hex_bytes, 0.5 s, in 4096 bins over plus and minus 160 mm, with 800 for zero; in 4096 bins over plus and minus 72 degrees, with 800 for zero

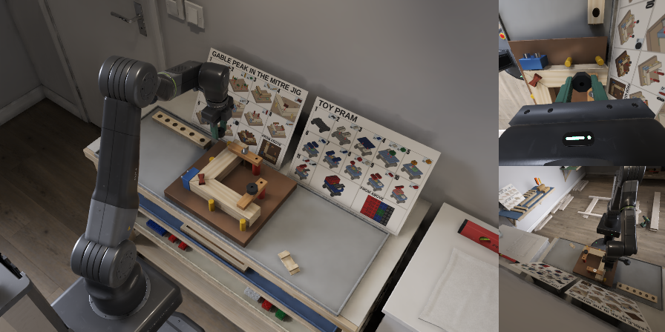R -98 1044 1060, 0 100 1, 56 -1 83, 34. Base. Camera 1226, 0 75 66, 100 0 0

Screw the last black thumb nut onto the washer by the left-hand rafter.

4548F78C08007FF61CFFF800800800
